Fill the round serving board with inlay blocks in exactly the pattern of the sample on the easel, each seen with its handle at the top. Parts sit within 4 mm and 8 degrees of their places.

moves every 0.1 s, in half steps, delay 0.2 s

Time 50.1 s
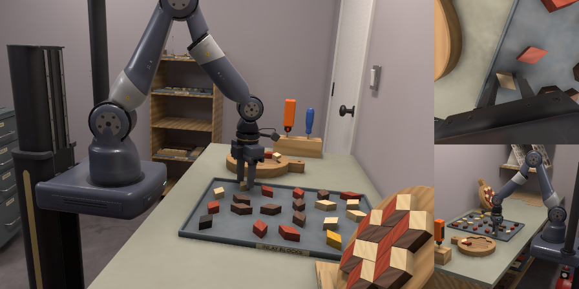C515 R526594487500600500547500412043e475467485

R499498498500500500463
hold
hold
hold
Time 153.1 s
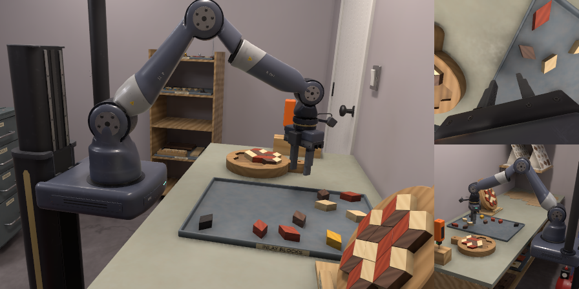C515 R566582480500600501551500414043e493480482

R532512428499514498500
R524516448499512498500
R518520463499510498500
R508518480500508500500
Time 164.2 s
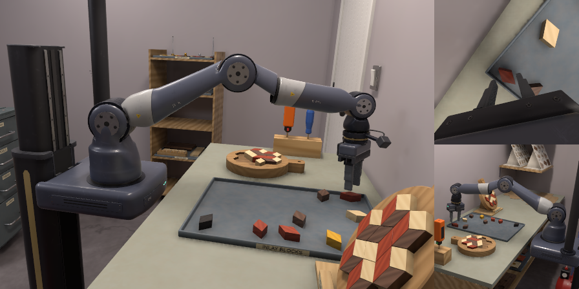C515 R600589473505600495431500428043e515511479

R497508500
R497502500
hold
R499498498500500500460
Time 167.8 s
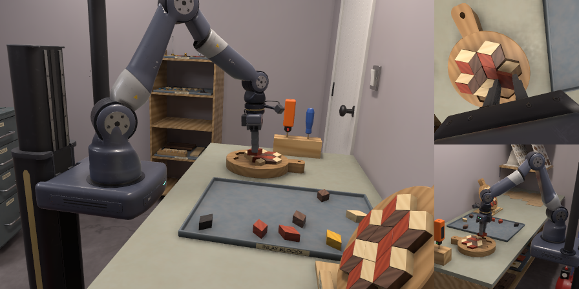C515 R537580529507600498481499402027e473468502

hold
hold
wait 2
R499502498500500497500
R496508498
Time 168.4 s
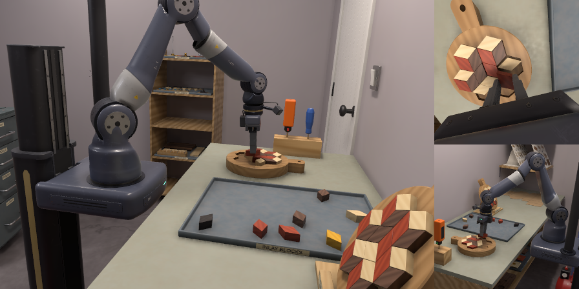C515 R536581529506600499483500401027e473468502

R496514498
R500516497
R506514498
R510510497
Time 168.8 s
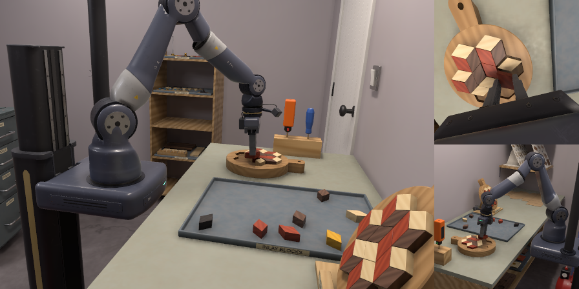C515 R536583529507600499483500401027e473468503

R509510499499502498500
R503510498499502498510
R499506498500500500504
hold
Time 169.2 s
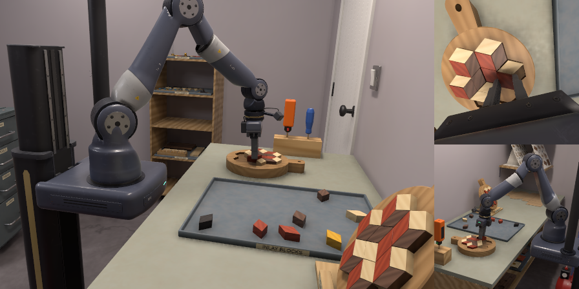C515 R538586529508600498483500402027e476470504

hold
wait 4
R498486497
R499474491500500500512
R501476470
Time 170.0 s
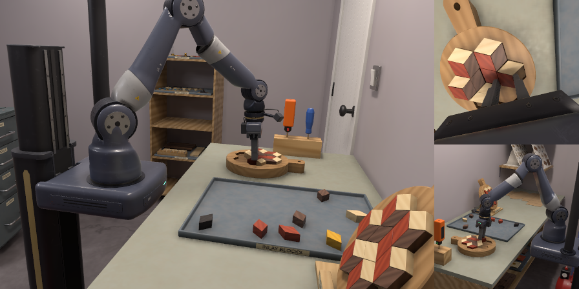C515 R538586529507600498483500401031e476470504

R502484444
R504490420501502502500
R505492405501504502500
R507496397501504502500
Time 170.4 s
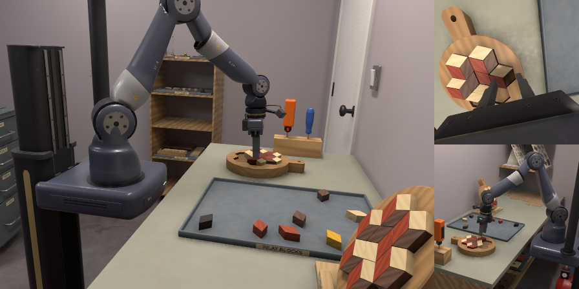C515 R538582521507600499483500402043e474468500

R506498395
R507500394500502503500
R507500397500504503500
R507500397
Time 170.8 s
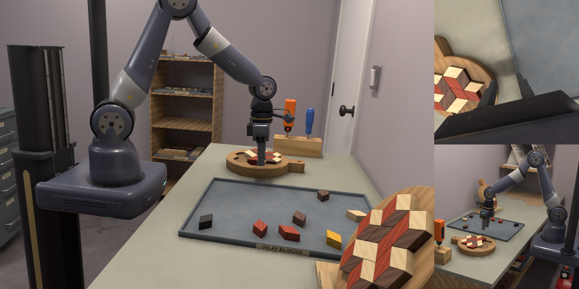C515 R540581496505600500480501402043e474466488

R506498395498502501500
R507498394498504501500
R507500397
R507500397500502503500
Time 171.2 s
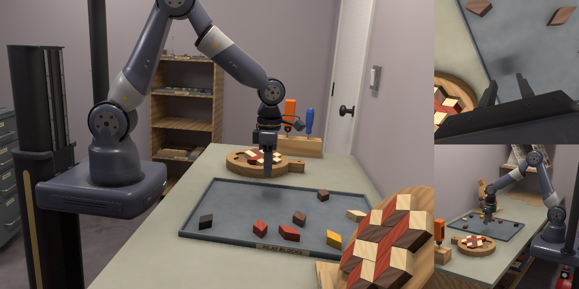C515 R541581473504600500478501403043e475467479

R507498394500502503500
R507500397
R507502397498504501500
R506504395
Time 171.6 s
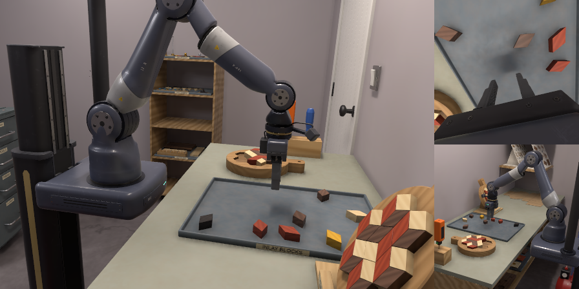C515 R543581453502600500476501403043e477469471

R507506397500502503500
R506510409500502503500
R506516422498504501500
R504518443
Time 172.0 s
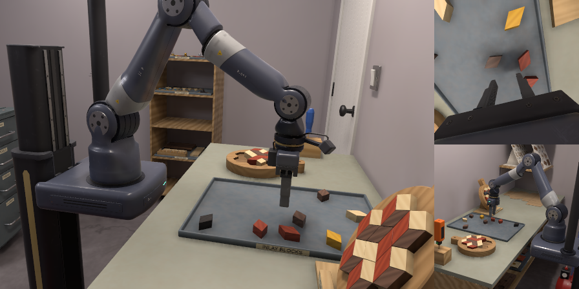C515 R544583430501600500474501403043e480473461

R500520463500502500500
R500516480
R499512491
R499504498
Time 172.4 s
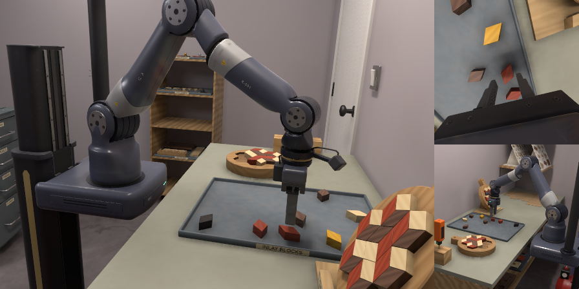C515 R544587419500600501473501404043e484478453

hold
R498500501
hold
hold
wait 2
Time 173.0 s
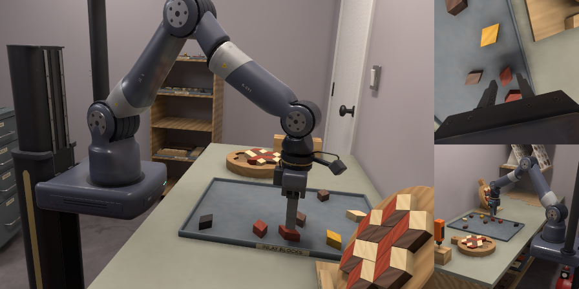C515 R545588419500600500472500404043e485479452

hold
R498498501
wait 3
R497514502
R498530504
R498530504
R498520501
R497508500500502500500
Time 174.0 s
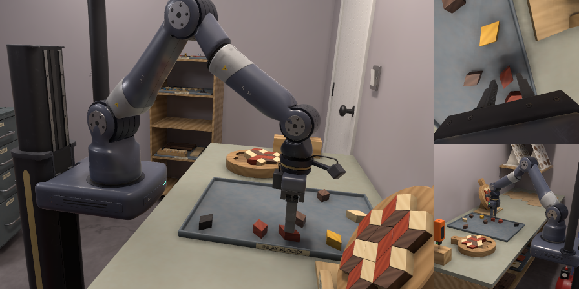C515 R545592419500600500472500404043e486481452

R497502500
R497498500500500500500
R498498501500500500460
R500498500500500500460
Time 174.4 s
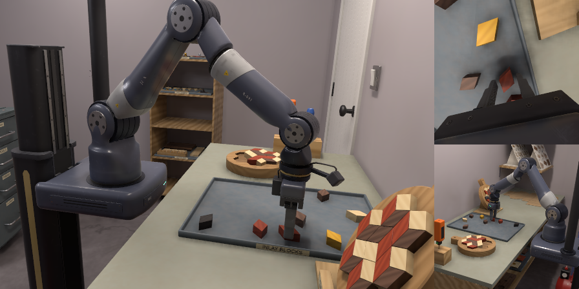C515 R544595419500600500472500404043e487482451

R500498500500500500460
R497500500500500500467
hold
hold
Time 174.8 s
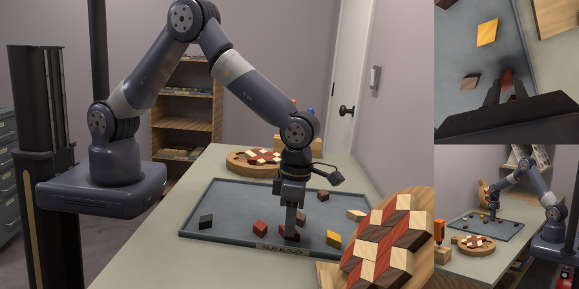C515 R545594419500600500472500404028e487482451

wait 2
R498486501
R498468501500498500500
R497450507500494500500
R496442518500488500500
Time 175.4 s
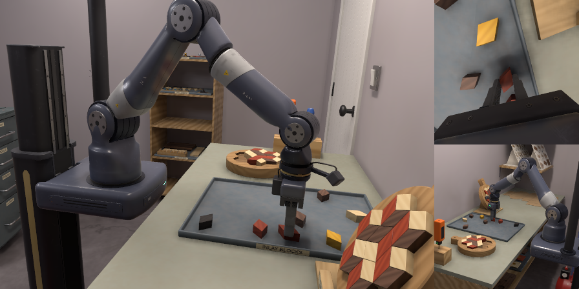C515 R544593419500600500472500404027e486480452

R492446547500482500500
R488456580500478500500
R485470602500474500500
R484484608500474500500
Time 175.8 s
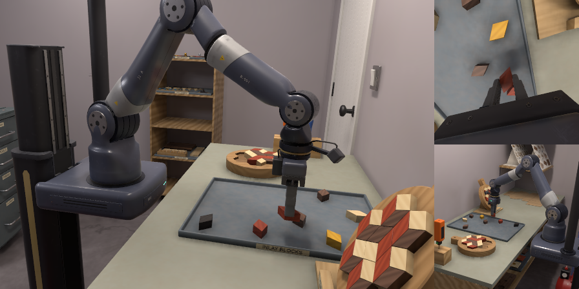C515 R544581426500600500482500402027e480473459

R484494608500476500500
R483498610503476500500
R484500608503476500500
R484498608502476499500
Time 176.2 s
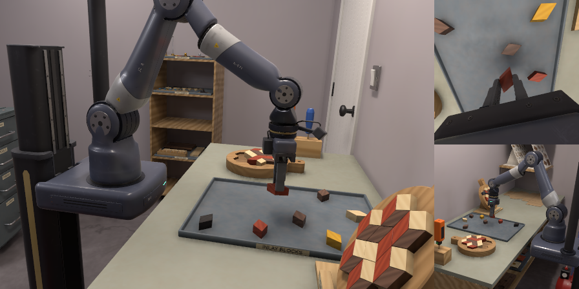C515 R541578447500600499499499400027e476469468

R484498608500476500500
R482498609501476502500
R484500608503476500500
R483500610502476499500
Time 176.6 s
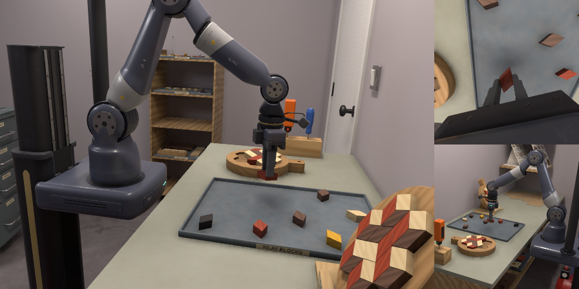C515 R538578471500600499517499402027e473466478

R484498608502476499500
R484498608501476502500
R484498605501476502500
R486500607502476499500
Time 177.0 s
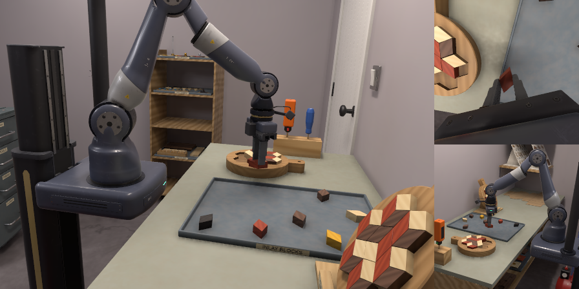C515 R535578495500600500535500406027e471465488

R484500608502476499500
R485498609503476500500
R486498607501476502500
R486500604500476500500
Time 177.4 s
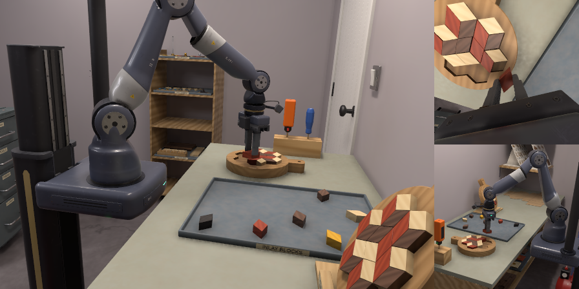C515 R533578519500600500552499414027e470466497

R487502595502476499500
R488504580503476500500
R491504563503478500500
R493506545502482499500
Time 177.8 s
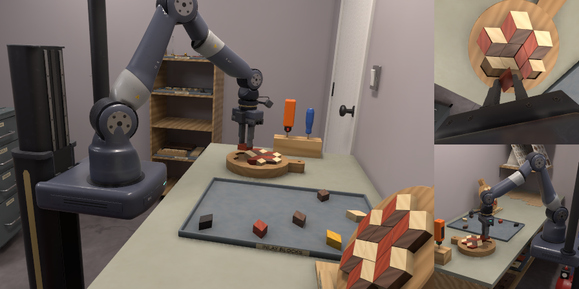C515 R530579542500600499566499425027e471469507

R495506528500488500500
R498506514500494500500
R498502504
hold
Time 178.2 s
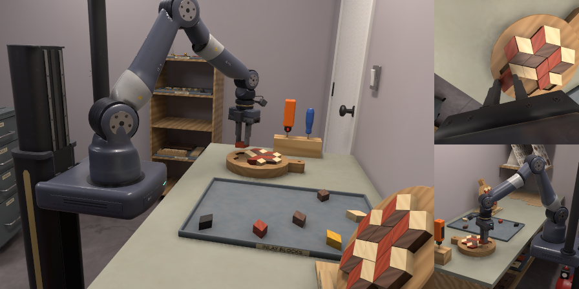C515 R529580553500600500576500435027e473471513

hold
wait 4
R499500496
hold
hold
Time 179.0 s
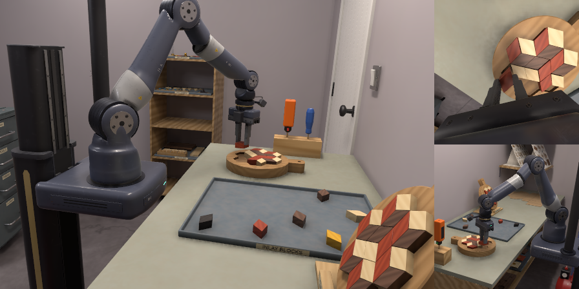C515 R529581554500600500577500436027e473472513

hold
R499502498
R499508498
R499514498
R499516498
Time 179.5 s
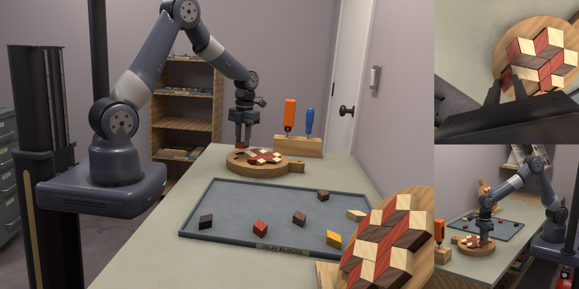C515 R529582553500600500577500436027e473472514

R500514497
R500510497
R500510497
R500512497500500500510
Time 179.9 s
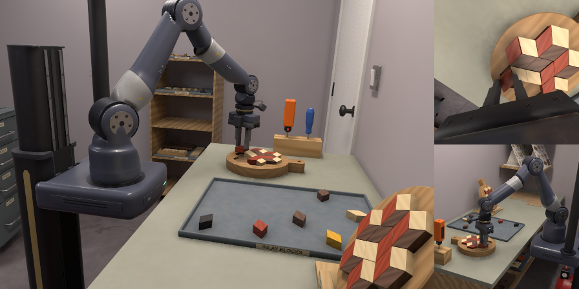C515 R529585553500600500577500436027e474473514

R499508498500500500504
hold
hold
R499498498
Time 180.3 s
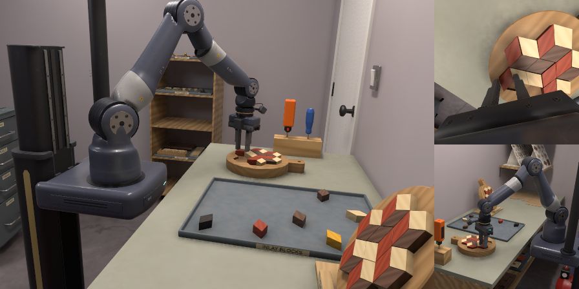C515 R529587553500600500577500436031e475474515

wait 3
R499488498
R499476496500500500512
R504474478500508500500
R508480457500518500500
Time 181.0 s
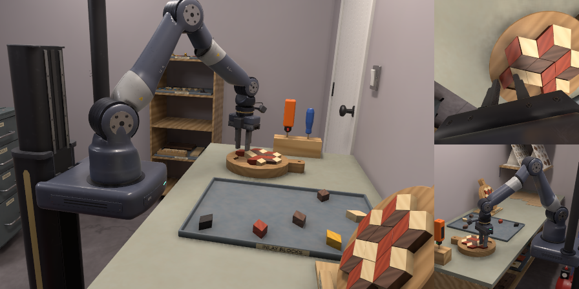C515 R529585553500600500577500436036e475473514

R513488436500528500500
R515492425500534500500
R518496418500536500500
R518498416500536500500
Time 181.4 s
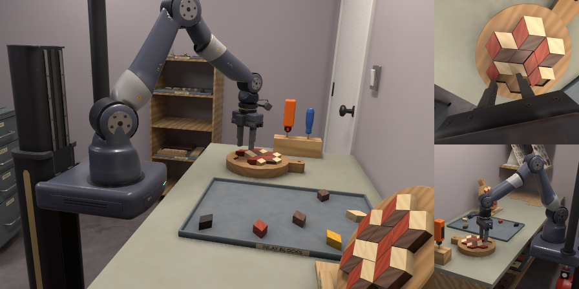C515 R531582543500600500565500424043e474471510

R519498413500538500500
R519498413500536500500
R519498413499536498500
R519498413499536498500
